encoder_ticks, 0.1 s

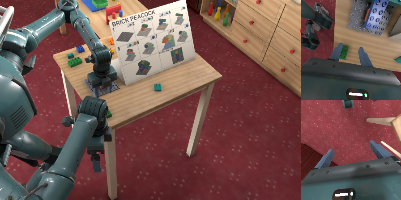R joints 109 46 -88 116 -71 98 -109, 382 -167 213, 0 0 -100, 0 100 0, 110. L joints 95 58 -99 122 89 -87 3, 374 230 71, -2 4 -100, 88 48 0, 50. Torso joints 243. Base. Camera 462 -736 1077, 8 67 -74, 100 -6 6
3287,2576,1044,3362,1235,3165,804,110,3124,2706,921,3440,3064,1057,2081,50,243,0,0,2048

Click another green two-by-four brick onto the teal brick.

3287,2576,1044,3362,1235,3165,804,110,3127,2649,905,3438,3060,1089,2136,50,243,0,0,2048
